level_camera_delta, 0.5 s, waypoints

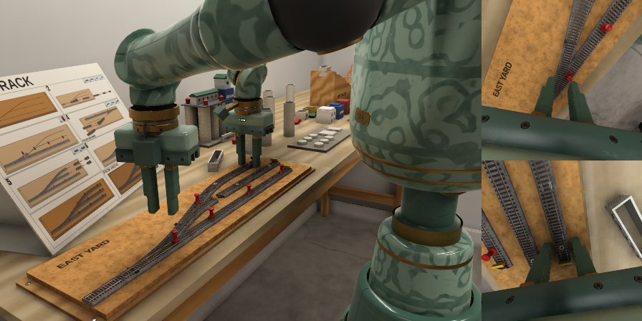R 12 304 913, 0 100 0, -84 0 54, 30. L -124 250 551, 0 100 0, 97 0 -23, 21. Base. Camera 318, -1 31 95, 100 3 0

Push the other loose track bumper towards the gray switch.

R528459493500500500500 L500500499 B500500500
